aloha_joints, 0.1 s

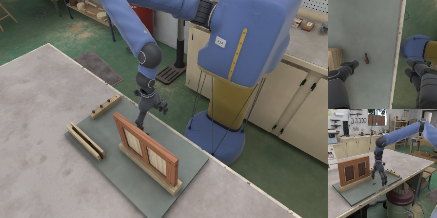R joints 120 28 -116 113 -70 21 -5, 686 -91 86, -3 0 -100, -100 4 3, 126, tips 0 -75 177, 15 73 178, -15 74 179. Torso joints 640. Base. Camera 1107 356 890, -48 -42 -77, -63 77 -3
[2.096, 0.488, -2.024, 1.977, -1.217, 0.371, -0.083, 0.83, 0.000, -0.075, 0.177, 0.015, 0.073, 0.178, -0.015, 0.074, 0.179, 0.640, 0.000, 0.000, 0.000]

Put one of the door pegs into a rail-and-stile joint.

[2.090, 0.476, -2.022, 1.965, -1.224, 0.363, -0.040, 0.71, 0.000, -0.066, 0.177, 0.015, 0.062, 0.178, -0.015, 0.063, 0.179, 0.640, 0.000, 0.000, 0.000]
